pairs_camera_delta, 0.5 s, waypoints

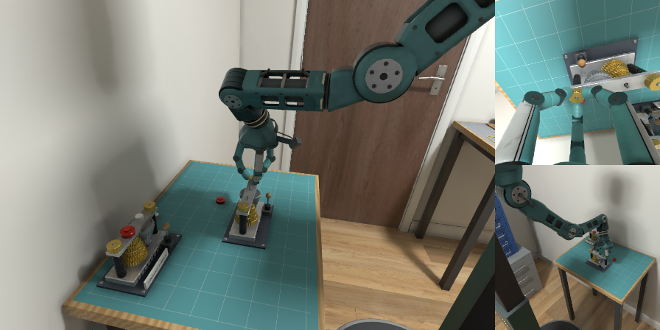R 16 30 712, -9 87 49, -81 22 -55, 17, tips 0 -18 152, 14 8 151, -15 9 152. Base. Camera 461, 3 -88 -47

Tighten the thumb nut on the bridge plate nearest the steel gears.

position x=+1 y=-1 z=+0 rotation rx=-5.6 ry=+53.1 rz=+29.4 grip=-15 thumb thumb_x=+0 thumb_y=+11 thumb_z=-5 index index_x=-12 index_y=-7 index_z=-7 middle middle_x=+13 middle_y=-7 middle_z=-7 | base forward=+0 left=+0 turn_left=+0.0
